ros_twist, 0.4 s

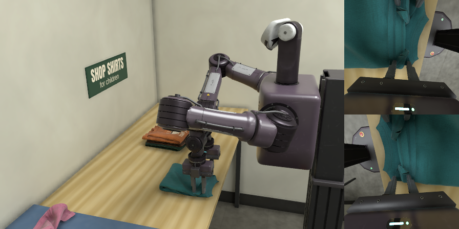R 346 -66 812, -4 0 -100, 100 1 -4, 28. L 346 74 812, -4 0 -100, -100 0 4, 28. Base. Camera 61 1153 1539, 31 -88 -35, -95 -32 -4

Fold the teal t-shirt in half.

right_twist: {linear: {x: -0.043, y: -0.001, z: -0.001}, angular: {x: 0.00, y: 0.02, z: 0.00}}
right_gripper: {position: 0.028}
left_twist: {linear: {x: -0.043, y: 0.000, z: -0.001}, angular: {x: 0.01, y: 0.02, z: 0.00}}
left_gripper: {position: 0.028}
cmd_vel: {linear: {x: 0.000, y: 0.000}, angular: {z: 0.000}}
